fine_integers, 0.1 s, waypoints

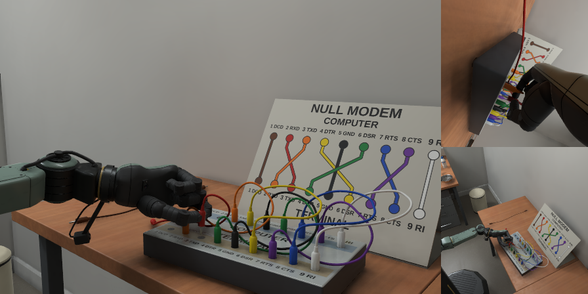R 244 -495 86, -65 -73 -21, 74 -67 4, 0, tips 22 44 129, 26 66 131, 8 54 76, -14 52 67. Base. Camera -465 -399 326, 97 -17 -17, -17 -99 0
24371,-49456,8611,19315,8204,-15262,0,2217,4395,12921,2580,6630,13124,831,5395,7575,-1417,5173,6667,0,0,0

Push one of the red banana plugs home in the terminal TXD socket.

24492,-49363,8426,19132,7722,-15742,0,2338,5339,12472,2672,5801,12676,832,5396,7507,-1418,5177,6658,-2,1,-2
